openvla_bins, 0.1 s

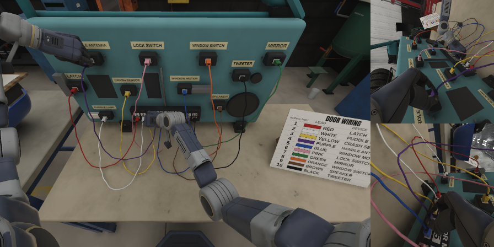R -153 -6 782, 2 -4 100, -100 -1 2, 4, tips 15 33 124, 16 60 125, 6 44 63, -10 42 56, -22 42 51. L -362 -217 544, -3 2 100, -100 -4 -3, 5, tips 15 -33 124, 15 -60 126, 7 -45 63, -10 -43 57, -22 -42 51. Base. Head 0 48. Camera 709, 0 -67 -75

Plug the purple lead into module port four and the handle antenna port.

128 126 130 128 128 128 0 128 128 128 128 128 128 128 128 128 128 128 128 128 128 128 128 126 130 128 128 128 0 128 128 128 128 128 128 128 128 128 128 128 128 128 128 128 128 128 128 128 128
